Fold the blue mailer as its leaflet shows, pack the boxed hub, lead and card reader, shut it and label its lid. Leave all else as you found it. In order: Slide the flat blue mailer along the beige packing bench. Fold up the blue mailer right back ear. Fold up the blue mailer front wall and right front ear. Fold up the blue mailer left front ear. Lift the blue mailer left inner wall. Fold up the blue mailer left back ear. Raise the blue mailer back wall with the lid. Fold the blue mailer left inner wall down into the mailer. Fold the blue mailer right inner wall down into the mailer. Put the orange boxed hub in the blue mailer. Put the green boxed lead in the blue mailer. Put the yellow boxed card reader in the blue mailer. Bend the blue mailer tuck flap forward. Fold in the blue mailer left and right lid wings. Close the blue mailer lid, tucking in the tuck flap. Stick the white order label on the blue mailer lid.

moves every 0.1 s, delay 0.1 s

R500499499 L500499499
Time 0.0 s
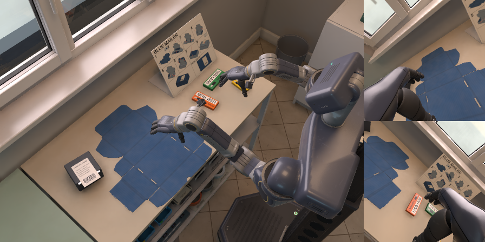C556 R553809505500600500414500551096t515488623i521606624m504606625r487607622l472604602e636802515 L486807446500600500586500449096t515512623i521394624m504394625r487393622l472396602e559810416

B498503498
B493511494
R501499497 L501500497 B487523487
L501499494 B482534481
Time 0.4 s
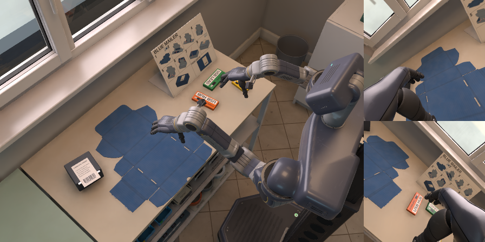C556 R554809503500600499415500553096t515488623i521606624m504606625r487607622l472604602e637802513 L486807445500600499585500448096t515512623i521394624m504394625r487393622l472396602e559810415

B477542476
B473549473
B471553470
B470555469
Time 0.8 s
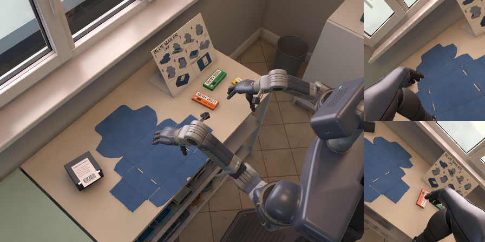C556 R561809484500600500419500559096t515488623i521606624m504606625r487607622l472604602e643802491 L489807431500600500581500442096t515512623i521394624m504394625r487393622l472396602e559811398

B471554469
B473550471
B476544475
B479537480
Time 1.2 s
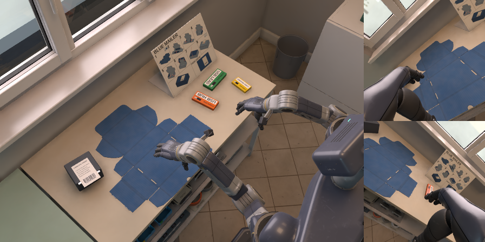C556 R567809462500600500425500566096t515488623i521606624m504606625r487607622l472604602e650802461 L491807416500600500575500434096t515512623i521394624m504394625r487393622l472396602e557810377

B485527485
B491516490
hold
hold
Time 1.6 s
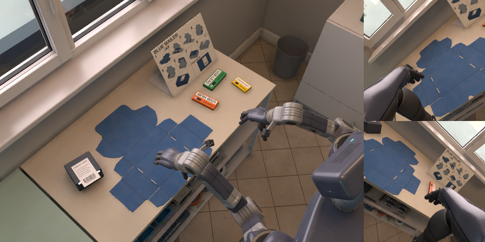C556 R569809452500600500428500569096t515488623i521606624m504606625r487607622l472604602e653802445 L491807409500600500573500431096t515512623i521394624m504394625r487393622l472396602e556810366

hold
hold
hold
hold
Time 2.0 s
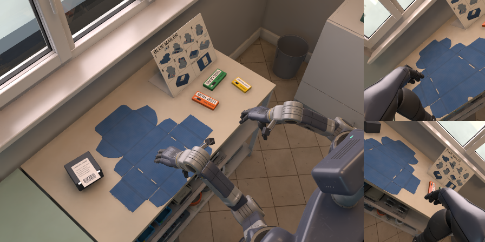C556 R570809453500600500427500569096t515488623i521606624m504606625r487607622l472604602e653802445 L491807410500600500573500431096t515512623i521394624m504394625r487393622l472396602e556810366

hold
hold
hold
hold
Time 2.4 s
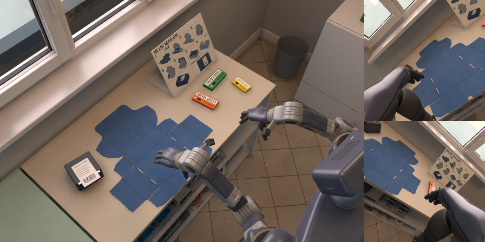C556 R570809453500600500427500569096t515488623i521606624m504606625r487607622l472604602e653802445 L491807410500600500573500431096t515512623i521394624m504394625r487393622l472396602e556810366

Li501500500r500513502l500503502
Li502500500m501500500r501546492l502524507
Li502500500m502500500r502560468l506556494
Lr502547450l507560465
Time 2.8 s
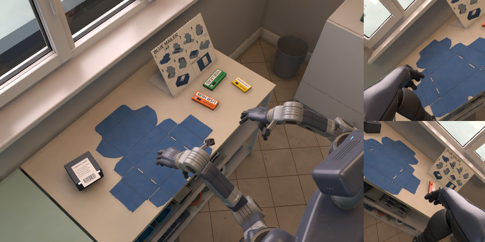C556 R570809453500600500427500569096t515488623i521606624m504606625r487607622l472604602e653802445 L491807410500600500573500431096t515512623i523395624m505394625r488428619l473413609e556810366

Lr502519457l504535454
Lr501504477l501507468
Ll500499487
hold
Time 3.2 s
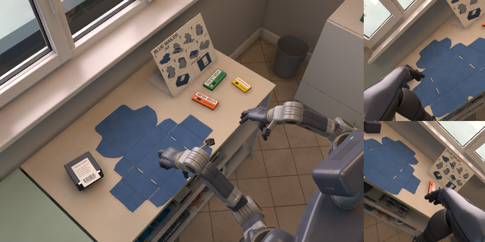C556 R570809453500600500427500569096t515488623i521606624m504606625r487607622l472604602e653802445 L491807410500600500573500431096t515512623i523394624m506394625r490460568l478461562e556810366

Lr500500499l501500498
Ri501500500r500487501l500497502 Lr500499499l501500498
Ri502500500m501500500r500460494l502476507
Ri502500500m502500500r502440468l506444494 Ll500500499
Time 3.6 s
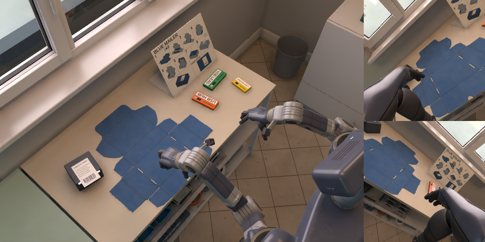C556 R570809453500600500427500569096t515488623i522605624m504606625r487597622l472602604e653802445 L491807410500600500573500431096t515512623i523394624m506394625r490460566l479461560e556810366

Rm502500500r503451451l507440465
Rr503478455l504465454
Rl501493468
Rl500501487
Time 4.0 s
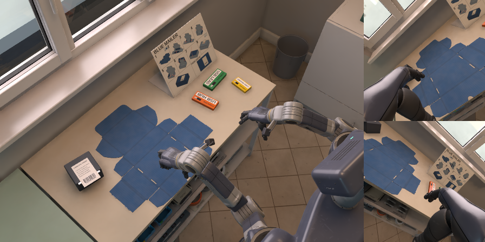C556 R570809453500600500427500569096t515488623i523606624m506606625r490540569l478538565e653802445 L491807410500600500573500431096t515512623i523394624m506394625r490460566l479461559e556810366

Rr500500497
Rl501500497 L500499499
L500496503501501500500
L500492510503503501500e494497503
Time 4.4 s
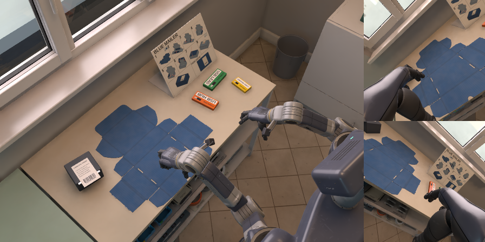C556 R570809453500600500427500569096t515488623i523606624m506606625r490540566l479539560e653802445 L491807410500600500573500431096t515512623i523394624m506394625r490460566l479461559e556810366

L499487517504504502500e489497503
L499483522505505502500e486494505
L500478527506507502500e483492506
L500475530507508503500e479491506
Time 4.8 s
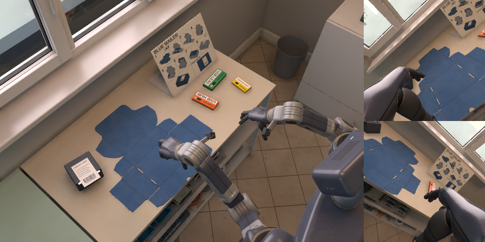C556 R570809453500600500427500569096t515488623i523606624m506606625r490540566l479539560e653802445 L491801419498600506568506427096t515512623i523394624m506394625r490460566l479461559e552808368

L500473532507509503500e476489505
L501472533506509503500e472487504
L500472532505509503500e468486503
L499475530504509503500e466485501
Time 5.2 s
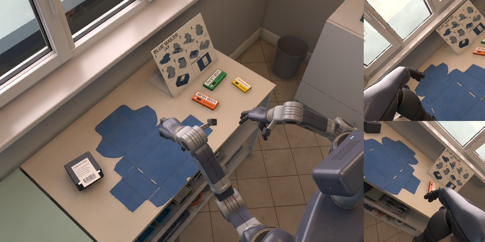C556 R570809453500600500427500569096t515488623i523606624m506606625r490540566l479539560e653802445 L490789435494599515557515419096t515512623i523394624m506394625r490460566l479461559e541803370

L497478526503508503500e464483498
L494484522501507503500e462481495
L489491517498506502500e460480491
L483498510496503500500e459478488
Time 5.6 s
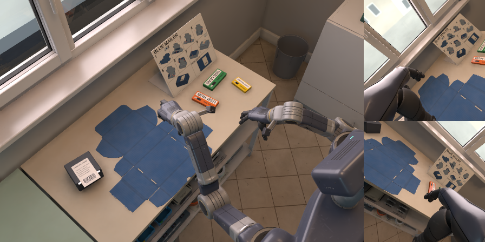C556 R570809453500600500427500569096t515488623i523606624m506606625r490540566l479539560e653802445 L488781446492598517546519413096t515512623i523394624m506394625r490460566l479461559e526796369

L476504503495500499500e460478484
L470510497494498499500e462478481
L464514490493495498500e465477479
L459516482492493497500e468477477
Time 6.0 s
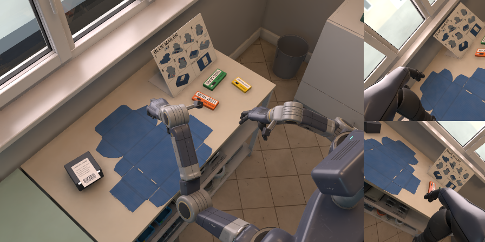C556 R570809453500600500427500569096t515488623i523606624m506606625r490540566l479539560e653802445 L475785446493600505548508413096t515512623i523394624m506394625r490460566l479461559e505783361

L456517476493491497500e471478476
L454517471493489497500e475479476
L454515467494488496500e478479476
L457513466495488497500e482482478
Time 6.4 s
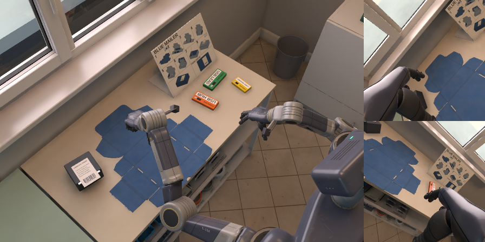C556 R570809453500600500427500569096t515488623i523606624m506606625r490540566l479539560e653802445 L455793434499600493561496421096t515512623i523394624m506394625r490460566l479461559e494774350

L461510466496488497500e485483480
L466508469497489498500e488484483
L472505473497491499500e492487487
L480503478498493499500e495492491
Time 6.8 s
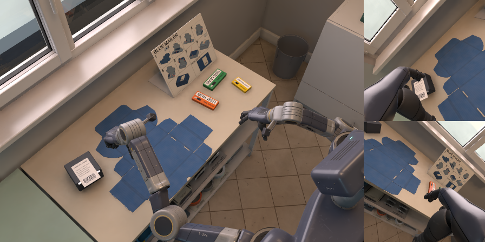C556 R570809453500600500427500569096t515488623i523606624m506606625r490540566l479539560e653802445 L440797421504599488573489433096t515512623i523394624m506394625r490460566l479461559e488767341

L488502485499495499500e497495494
L495500493
hold
L501499499
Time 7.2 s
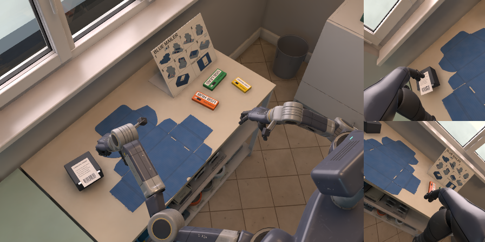C556 R570809453500600500427500569096t515488623i523606624m506606625r490540566l479539560e653802445 L437797417505599487576487436096t515512623i523394624m506394625r490460566l479461559e487766339

hold
L501500499
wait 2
L502499499
hold
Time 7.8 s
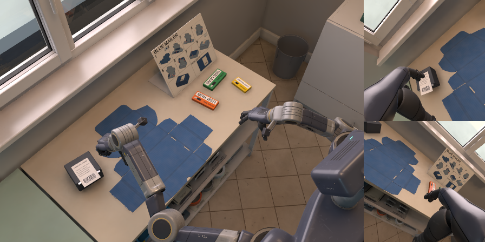C556 R570809453500600500427500569096t515488623i523606624m506606625r490540566l479539560e653802445 L437798417505599487576488436096t515512623i523394624m506394625r490460566l479461559e487766339

hold
hold
R481493511500499499500t500501500i500499500m500498500
R461487524500499498500t500503501i500498501m500497500
R453485528499499497500t500507502i500495502m500496501e457470531
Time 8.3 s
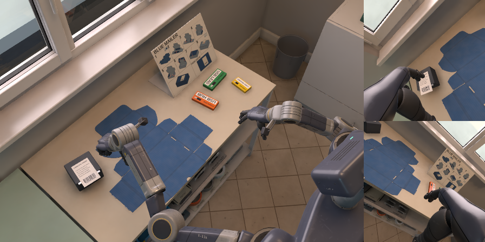C556 R567808455501600500427501569096t515488623i523605624m506606625r490540566l479539560e650800448 L437797417505599487576488436096t515512623i523394624m506394625r490460566l479461559e487766339

R453485528500499497500t500503501i501497501m500497500e458469525 L500500499
R454485528500499498500t500505501i500497501m500499500e458472518
R454487528500499498500t500501500i500499500m500498500e458474513
R454489529500499498500t500506501i500498500m500498500e458473509
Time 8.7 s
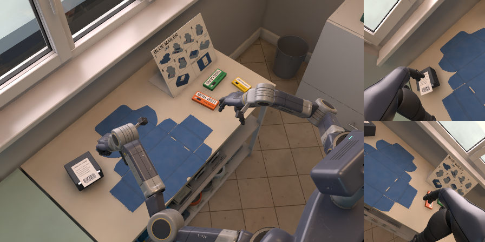C556 R543801469506600498426506567092t515494625i524601626m506602626r490540566l479539560e626784460 L437798417505599487576488436096t515512623i523394624m506394625r490460566l479461559e487767339

R453491529500498498500t500515502i500494501m500492500r500500498l500500498
R453494530500498498500t500502500i500501500m500499500r499500500l499500500
R453496530501499498500t500510501i500495501m500495500r500501498l500500499
R456497528501499499500t500493498i500500499m500500499r500500501l500500501
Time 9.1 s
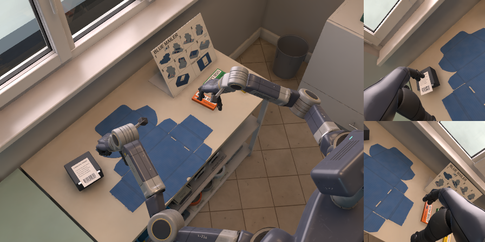C556 R522798482511599497425510565081t515502626i524599626m506597626r490540565l478539559e607773460 L437798417505599487576488436096t515512623i523394624m506394625r490460566l479461559e487767339

R459498526501499499500t500501500i500499500m500496500l501500500
R466498522501499499500t500493499i500504499m500501500l500500501
R473498517501499499500t500501500i500501500m500498500
R484499511t500511501i500494501m500494500r500501498l500501498
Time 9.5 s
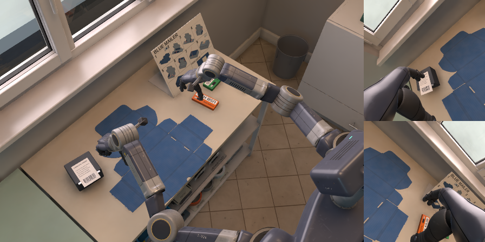C556 R505797492514599497424513564081t515500625i524598626m506595625r490540566l479539559e589764453 L437798417505599487576488436096t515512623i523394624m506394625r490460566l479461559e487767339

Rt501522500i499489501m500489499r500500497
Rt500494499i500500499m500503500r500500501l500500501
Rl500500501
Rl500500501
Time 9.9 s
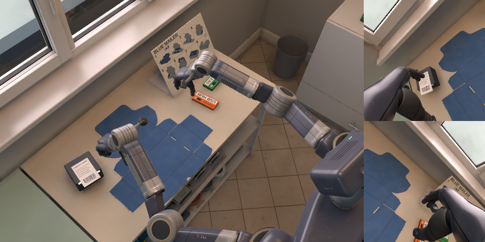C556 R502797494514599497424512563061t515513626i523590627m506588625r490540564l478540558e587763452 L437798417505599487576488436096t515512623i523394624m506394625r490460566l479461559e487767339

hold
hold
R502499498
hold
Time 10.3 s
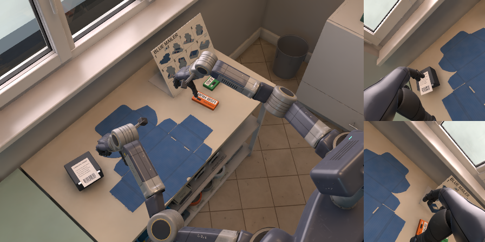C556 R502797494514599498424512564083t515498625i523596625m506596625r490540566l478540559e587763452 L437798417505599487576488436096t515512623i523394624m506394625r490460566l479461559e487767339

hold
R502499499
hold
R501500499 L501500499
R501504499e498500499 L501503499e501503503
R502509499e498506499 L501509499e501509503
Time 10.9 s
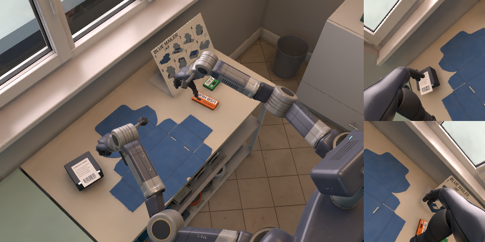C556 R503797494514599498424512564083t515498625i523596625m506596625r490540566l478540559e587763452 L437798417505599487576488436096t515512623i523394624m506394625r490460566l479461559e487767339

R502514499e498513499 L501515499e501514502
R501519499e498517499 L502519500e501518502
R501524499e498521498 L501523499e501522502
R502520499e497519498 L501520499e501520502
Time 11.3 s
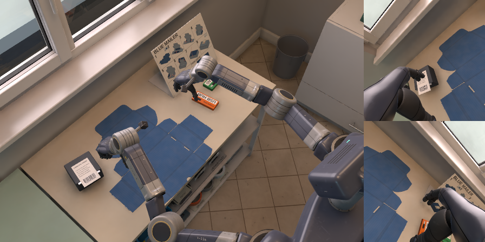C556 R503805494514599498424512564083t515498625i523596625m506596625r490540566l478540559e588771453 L437805417505599487576488436096t515512623i523394624m506394625r490460566l479461559e487775339

R502515499e497516498 L501516499e501516502
R502514499e497514498 L502515499e500514502
R502515499e497514498 L502514499e500514503
R501515499e497514498 L501514499e500515503
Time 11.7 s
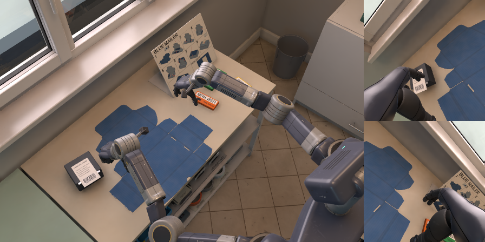C556 R503812494514599498424512564083t515498625i523596625m506596625r490540566l478540559e588776453 L437813417505599487576488436096t515512623i523394624m506394625r490460566l479461559e487781338

R501516500e497516498 L501516500e501516503
R501517499e497517498 L501517499e501517503
R501515499e497515498 L501515499e501516503
R502515499e497515499 L501515499e500516502
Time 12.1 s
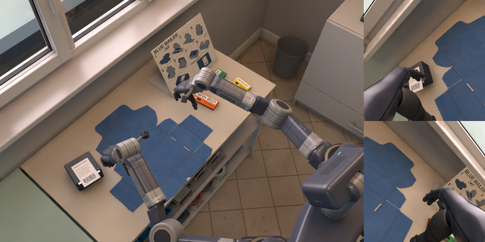C556 R503821494514599498424512564083t515498625i523596625m506596625r490540566l478540559e588785453 L437821417505599487576488436096t515512623i523394624m506394625r490460566l479461559e487790339

R502518499e497518499 L501518499e500518503
R502519499e497519498 L501519499e500520503
R501518499e497519498 L501518500e501519503
R501518499e497519498 L502518500e501519503
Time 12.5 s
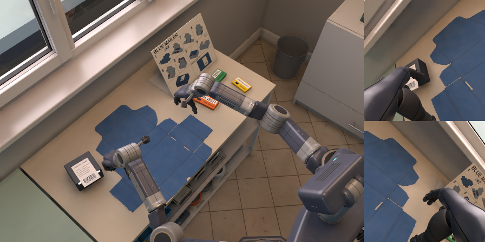C556 R503828494514599498424512564083t515498625i523596625m506596625r490540566l478540559e588792453 L437828416505599487576488436096t515512623i523394624m506394625r490460566l479461559e487796339

R501519499e497518498 L502518499e501519502
R501517499e497516498 L501517499e501517502
R501516499e497515499 L501516499e500515502
R502517499e498518499 L501517499e500517502
